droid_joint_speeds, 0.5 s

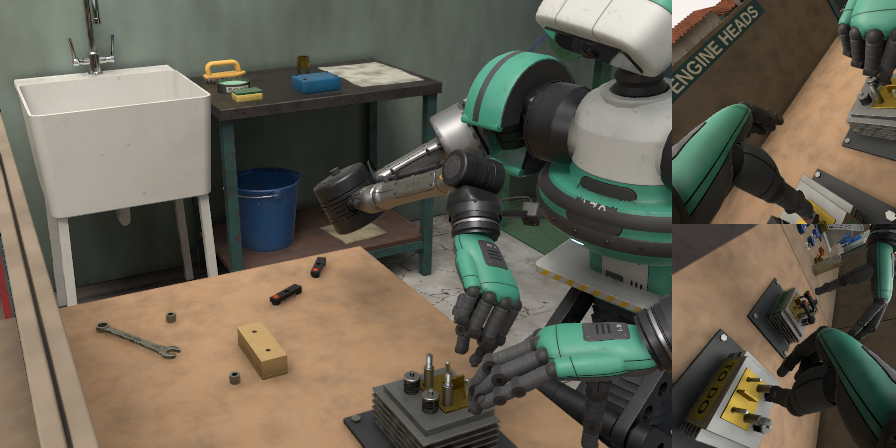R joints 65 33 -60 132 48 -80 0, 411 23 928, 37 -10 -92, 26 97 0, 4, tips 15 33 125, 16 61 126, 6 43 74, -9 41 65, -21 39 59. L joints 29 35 3 120 73 -81 -25, 503 189 965, 24 -25 -94, -57 75 -35, 96, tips 15 12 123, 21 -106 124, 4 -106 125, -13 -107 122, -28 -104 102. Torso joints 204. Base. Camera 1060 577 1441, -58 -72 -38, -78 63 -2

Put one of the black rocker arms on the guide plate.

[-0.01, 0.00, 0.03, 0.21, -0.40, -0.68, 0.94, 0.83, 0.000, -0.014, 0.000, -0.002, 0.013, 0.000, 0.000, 0.000, 0.000, 0.000, -0.003, 0.002, 0.000, 0.000, 0.000, 0.00, 0.00, 0.00, 0.00, 0.00, 0.00, 0.00, 0.00, 0.000, 0.000, 0.000, 0.000, 0.000, 0.000, 0.000, 0.000, 0.000, 0.000, 0.000, 0.000, 0.000, 0.000, 0.000, 0.000, 0.000, 0.000, 0.000]
